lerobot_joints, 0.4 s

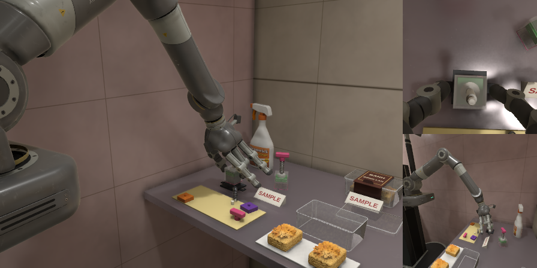R joints -5 52 -7 92 -9 15 108, 759 -25 60, 39 -10 -91, -24 -97 0, 53, tips 0 -39 176, 30 121 161, 0 37 178, -30 122 159. Torso joints 771. Camera -133 -489 454, 81 53 -26, 54 -84 -2
{"j1.pos": -5.2, "j2.pos": 52.3, "j3.pos": -6.7, "j4.pos": 92.4, "j5.pos": -9.2, "j6.pos": 14.5, "j7.pos": 107.8, "grip.pos": 35, "thumb_x.pos": 0.0, "thumb_y.pos": -39.3, "thumb_z.pos": 175.7, "index_x.pos": 30.3, "index_y.pos": 120.8, "index_z.pos": 160.6, "middle_x.pos": 0.0, "middle_y.pos": 37.4, "middle_z.pos": 177.7, "ring_x.pos": -30.3, "ring_y.pos": 122.3, "ring_z.pos": 159.0, "t1.pos": 770.9}

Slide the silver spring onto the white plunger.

{"j1.pos": -5.9, "j2.pos": 50.7, "j3.pos": -7.5, "j4.pos": 93.7, "j5.pos": -8.9, "j6.pos": 13.7, "j7.pos": 108.2, "grip.pos": 35, "thumb_x.pos": 0.0, "thumb_y.pos": -40.1, "thumb_z.pos": 175.6, "index_x.pos": 30.3, "index_y.pos": 124.8, "index_z.pos": 156.6, "middle_x.pos": 0.0, "middle_y.pos": 37.6, "middle_z.pos": 177.7, "ring_x.pos": -30.3, "ring_y.pos": 123.9, "ring_z.pos": 157.4, "t1.pos": 771.0}
